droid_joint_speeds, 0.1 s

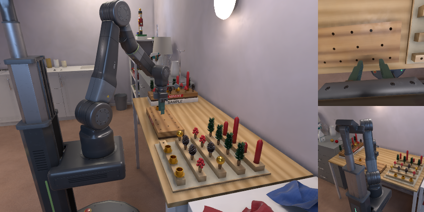R joints -40 29 102 1 48 39, 409 213 129, 0 1 -100, 1 -100 -1, 42. Torso joints 410. Base. Camera 163 -826 550, 20 92 -35, 97 -22 -1

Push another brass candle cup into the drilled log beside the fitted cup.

[0.45, -0.22, 0.38, 0.00, -0.15, -0.45, 0.62, 0.000, 0.000, 0.000, 0.00]
